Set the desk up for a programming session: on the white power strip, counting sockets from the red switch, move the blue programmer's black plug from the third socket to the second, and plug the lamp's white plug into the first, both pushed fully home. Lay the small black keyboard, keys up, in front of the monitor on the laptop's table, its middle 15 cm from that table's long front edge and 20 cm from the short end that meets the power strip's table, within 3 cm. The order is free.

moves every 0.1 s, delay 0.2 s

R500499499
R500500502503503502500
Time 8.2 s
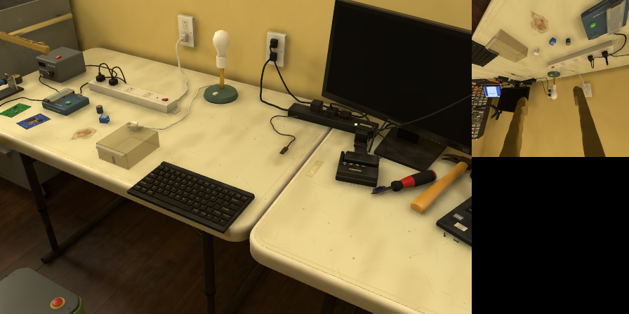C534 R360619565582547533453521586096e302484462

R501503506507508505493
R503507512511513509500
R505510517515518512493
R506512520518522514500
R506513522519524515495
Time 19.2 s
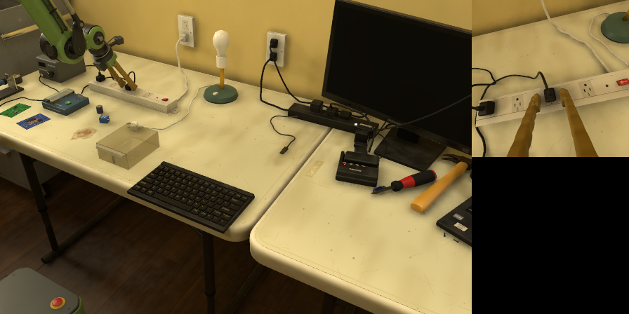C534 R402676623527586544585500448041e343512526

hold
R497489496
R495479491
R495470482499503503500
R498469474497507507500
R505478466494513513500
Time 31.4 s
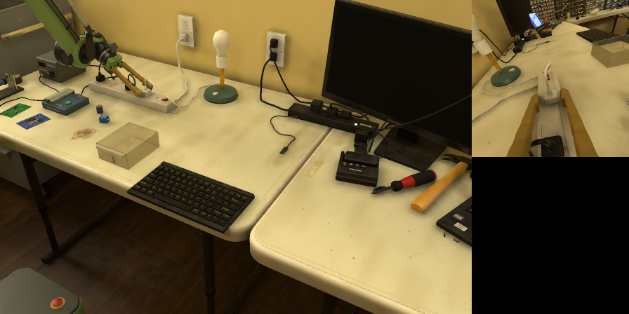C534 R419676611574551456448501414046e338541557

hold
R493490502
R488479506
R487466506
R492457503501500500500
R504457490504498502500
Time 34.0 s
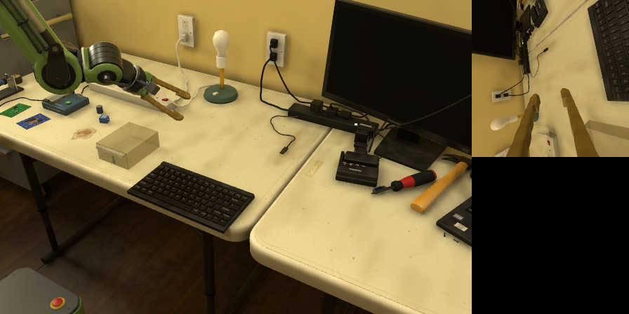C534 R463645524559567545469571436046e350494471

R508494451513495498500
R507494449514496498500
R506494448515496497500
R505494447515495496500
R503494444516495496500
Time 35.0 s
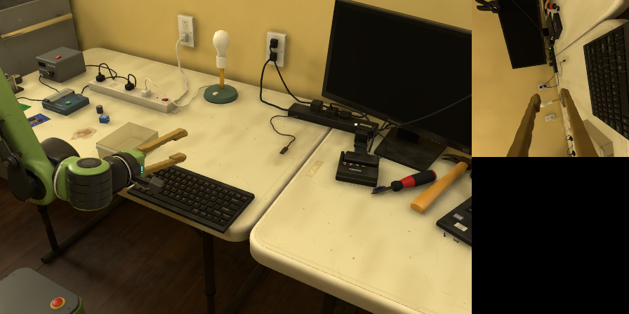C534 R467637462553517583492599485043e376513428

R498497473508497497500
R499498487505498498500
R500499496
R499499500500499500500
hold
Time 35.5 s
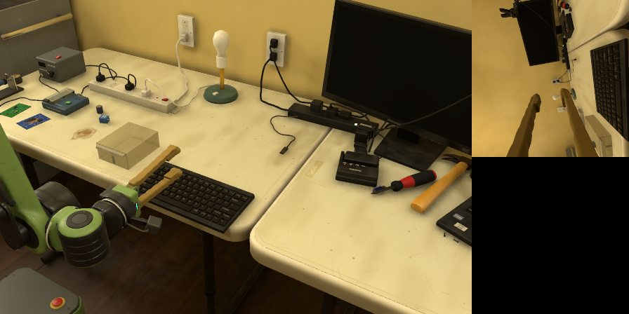C534 R466635445549499587501600500043e382524413

hold
R500502500
R500507499e504508508
R500513499e503514508
R500517499e504518508
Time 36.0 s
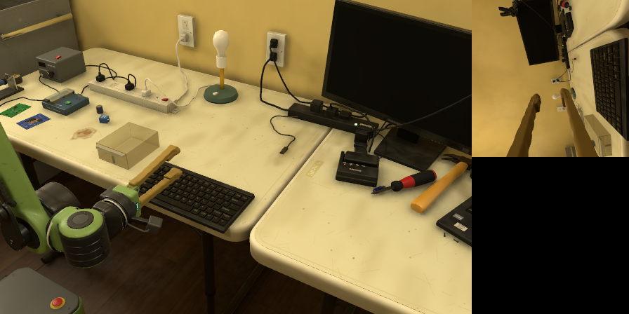C534 R466636446549500587500600500043e382524413

R500521499e506521506
R499520499e505520507
R499515499e503516508
R499513500e502515508
R500517499e502518508
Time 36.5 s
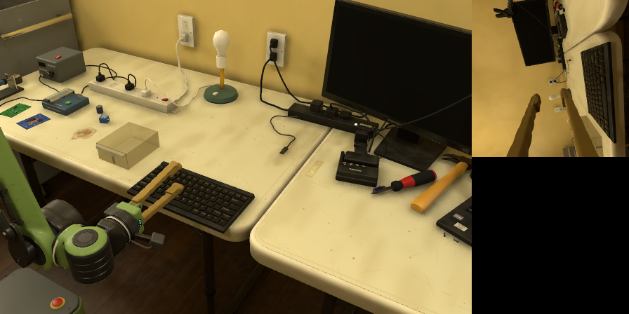C534 R466646446549500587500600500043e384534412

R500517499e503518507
R500515499e503516507
R499514499e503515508
R499513499e502514508
R499513499e501515507
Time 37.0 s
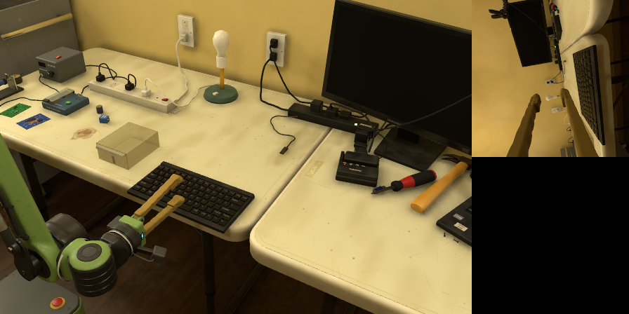C534 R466655446549500587500600500043e384543412

R500517499e501519507
R500520499e503521507
R500517500e504518507
R499515500e503516507
R499515499e502516507
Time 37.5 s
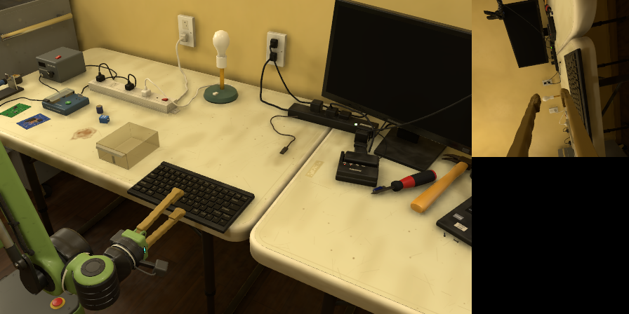C534 R466665446549500587500600500043e383552412

R500515499e502516507
R500514499e502516507
R499517499e502518507
R499516499e502518506
R500517499e502519507
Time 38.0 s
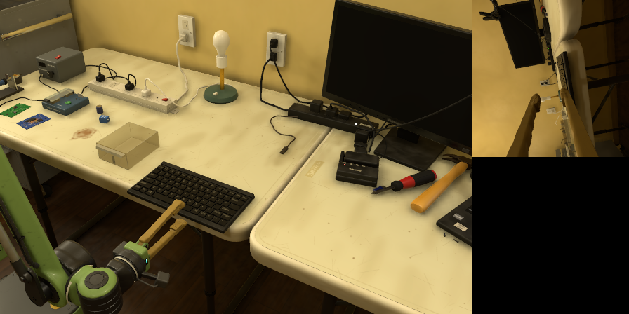C534 R466673446549500587500600500043e383561412

R499520500e503521507
R500520499e504521505
R500515499e501517507
R500511499e499513509
R499506500e500508508
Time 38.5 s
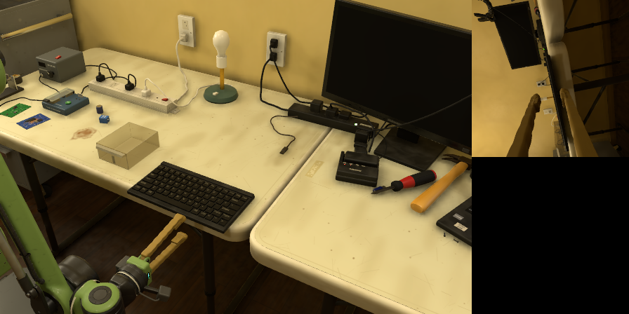C534 R466684446549500587500600500043e383572412

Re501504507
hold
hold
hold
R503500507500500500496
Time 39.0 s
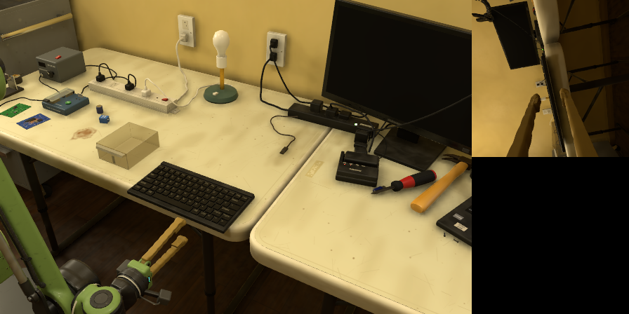C534 R466686446549500587500600500043e382575413

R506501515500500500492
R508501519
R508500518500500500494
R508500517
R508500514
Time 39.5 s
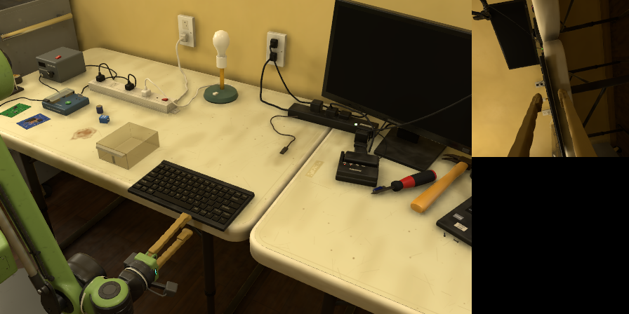C534 R469687452549500587500600500033e384575416

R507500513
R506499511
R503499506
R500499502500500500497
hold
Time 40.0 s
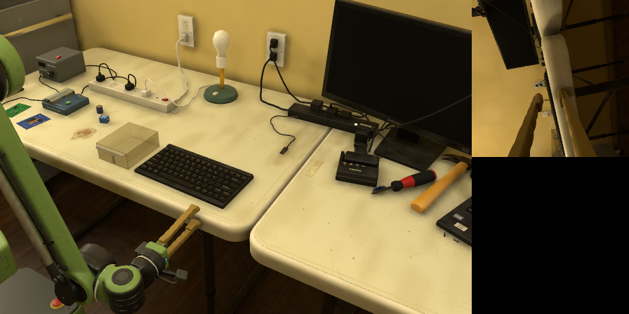C534 R473687460549500587500600500032e386575422

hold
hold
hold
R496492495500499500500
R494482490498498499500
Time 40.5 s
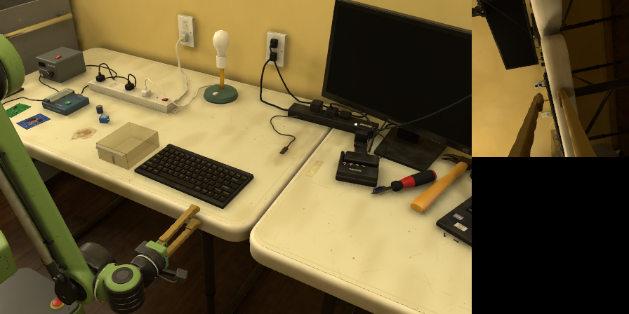C534 R473687460549501587500600499030e386575422

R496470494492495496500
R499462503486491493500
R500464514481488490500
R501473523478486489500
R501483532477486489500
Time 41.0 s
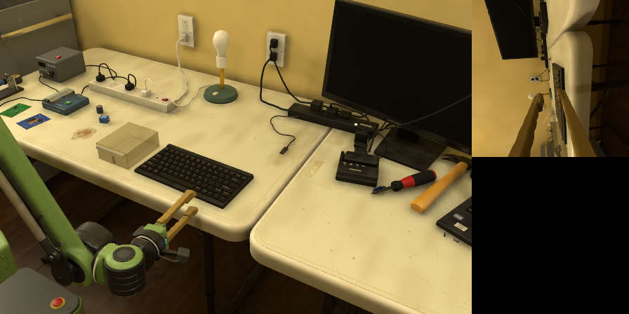C534 R472673459540513591508598483029e375564426

R501492537477486488505
R501497539476486488500
R500499539476486489512
R500500540477486489500
R502502542477486488510
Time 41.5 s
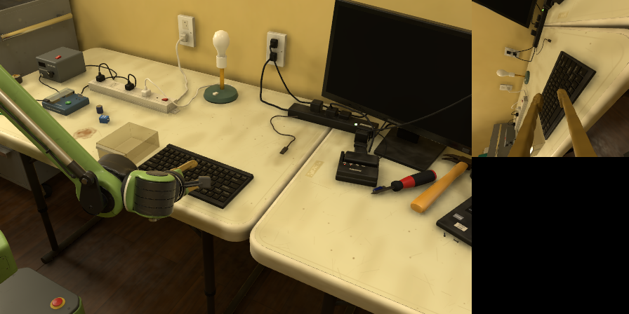C534 R473667479520548585537577448035e359550443

R502503544476486488500
R502505546476486488513
R503508548477486488500
R503511551477487488520
R503512549478488489500
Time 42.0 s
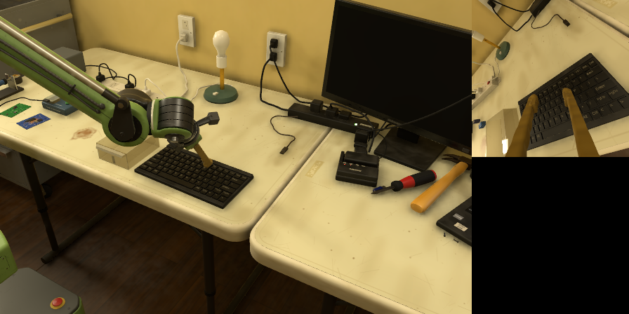C534 R474669501513577563564542436053e349544458

R502511545481488490517
R502510535485491493500
R502506524490494495500
R501502511495497497500
R500500503
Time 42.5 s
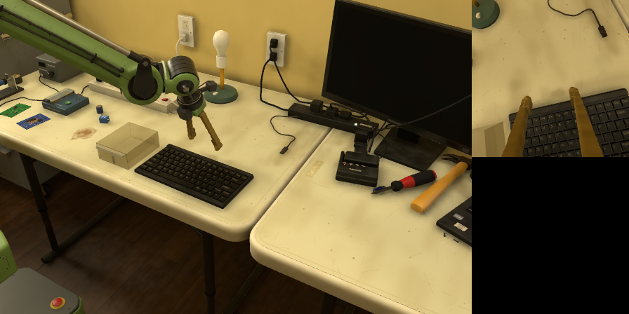C534 R477676528517594531583503445080e348545471

hold
hold
hold
hold
hold
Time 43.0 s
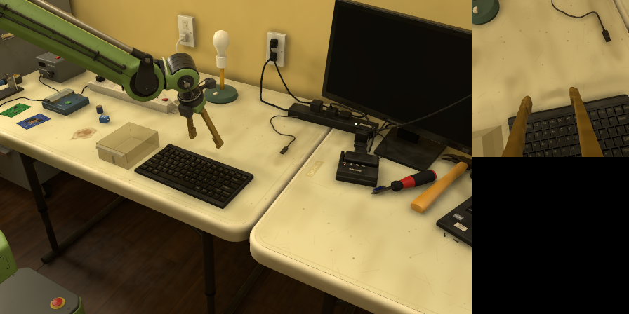C534 R477677530518594528584500446080e349545473

hold
R500500499
hold
hold
hold
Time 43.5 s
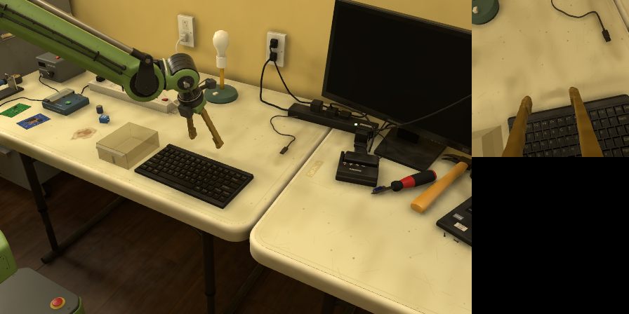C534 R477677530518594529584500446080e349545473

R498507495
R496516492
R497519493
R497517494
R497510491
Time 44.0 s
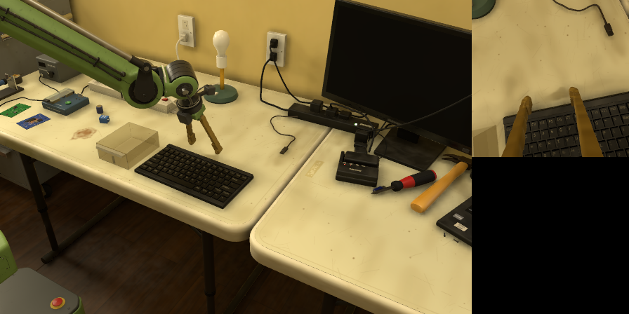C534 R476682528518594529584500446080e350546473

R496503486
R496500481500499500500
R497499477
R498499474500499500500
R498499473500498500500
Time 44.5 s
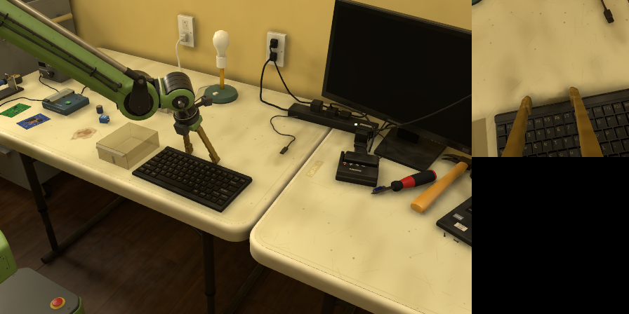C534 R475686522518594529584500446080e351546471

R498499472
R498499473500499500500
R499499478
R499499483
R499499486
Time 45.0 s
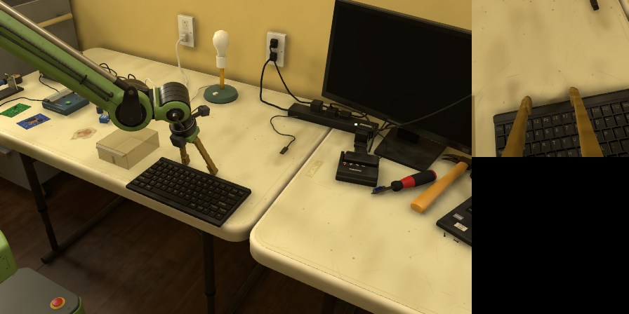C534 R473686507518594530586500448080e350545466

R499499488
R499499492
hold
hold
hold
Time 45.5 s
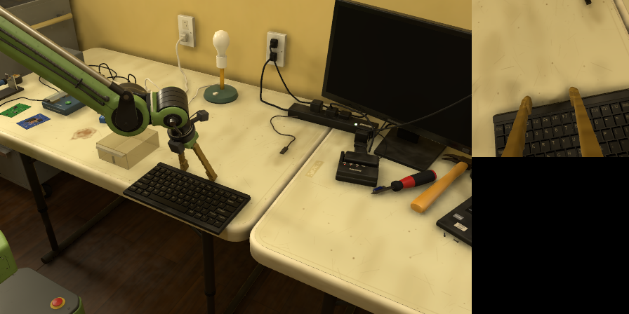C534 R473686501518594530586500448080e349544464

R500489500500500500497
R500479497502501501491
R497476484510506505500
R494480470519511509490
R493483462523514511500
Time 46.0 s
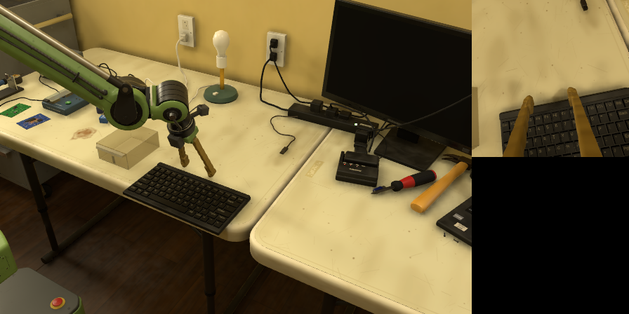C534 R473681501517594530585501448073e346543464

R493486461524515512490
R493488461525515513500
R493490462525514513493
R493493463524514512500
R493495464524515513494
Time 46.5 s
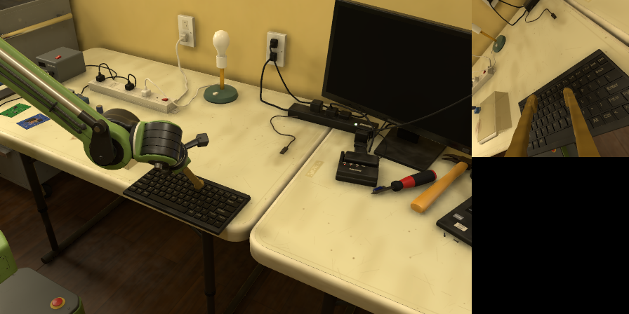C534 R469672480513573567563546437055e348544452

R494497465524514513500
R495499466524514512497
R495501467524514512500
R495502467525514513500
R496506468525514513500
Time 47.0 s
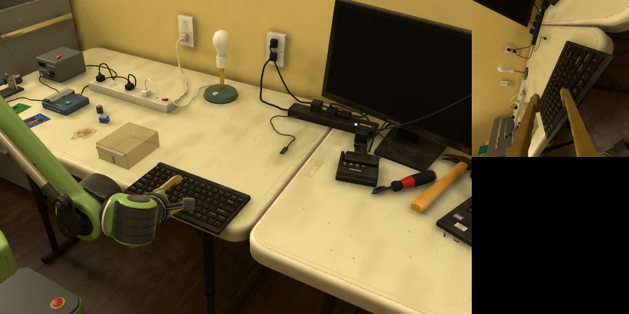C534 R465670462521544588535580452044e358551436

R497511470523514512500
R498523479520512510500
R499533488517510508497
R501532495512507506500
R500523498506504504500
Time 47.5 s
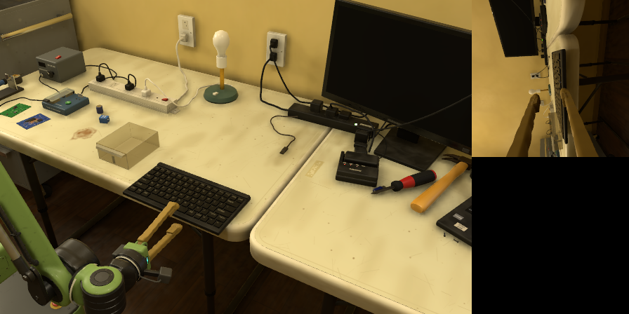C534 R463678446542506591505599491044e372564419

R500512500502501502500
R500504499500500501500
hold
R499499499500500500500
hold
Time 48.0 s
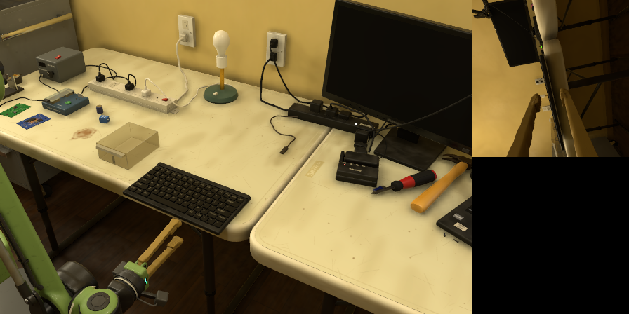C534 R463687446546500589500600500041e382575412

hold
R504499507500500500497
R509499515500500500493
R511499520
R510498519500500500495
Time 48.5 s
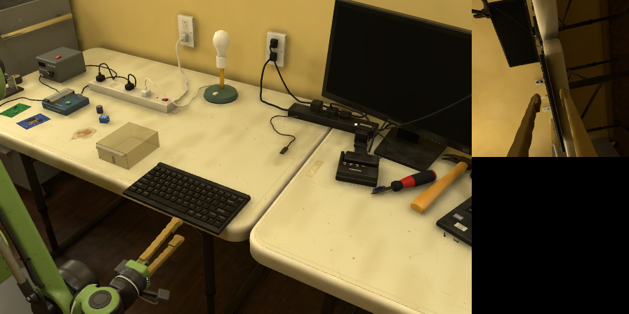C534 R464687448546500589500600500040e382575413

R509499518
R508499515
R507499514
R506499512
R503500506
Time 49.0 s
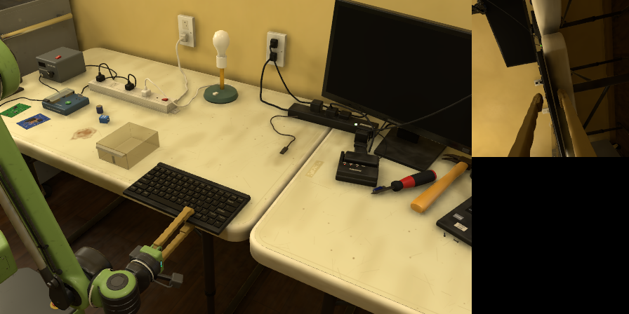C534 R470686457546500589500600500032e385575420

R500500501500500500497
R500499499
hold
hold
hold
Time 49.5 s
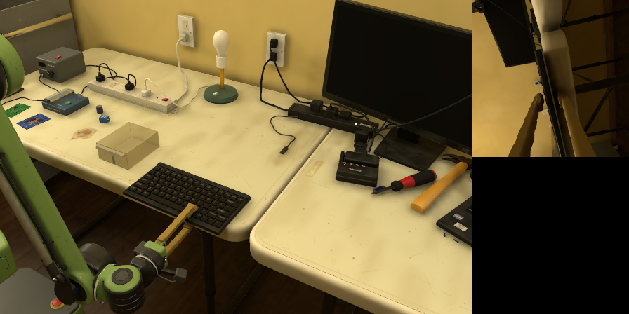C534 R471686460546500589500600500029e386575422

R499499499500500500471
hold
hold
hold
hold
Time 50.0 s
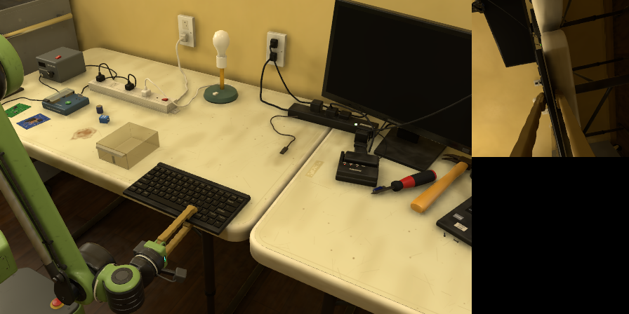C534 R471686460546500589500600500013e386575422

hold
hold
hold
R500496499
R499490499
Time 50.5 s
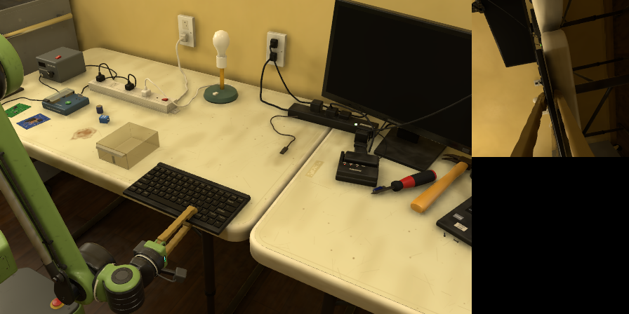C534 R471686460546500589500600500011e386575422

R498481499
R499476498
R499476498502501500500
R499479498
R499486499
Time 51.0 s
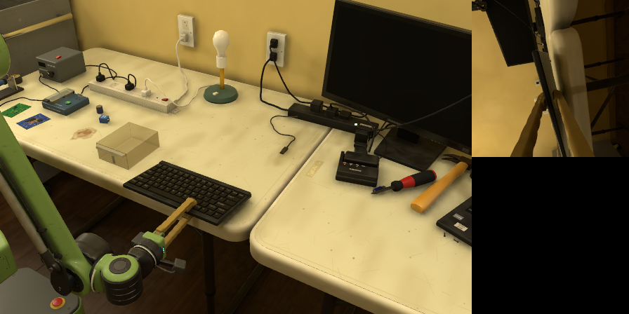C534 R471678460546502589500600498011e381569424

R499493499
hold
hold
hold
R507498495502500500500
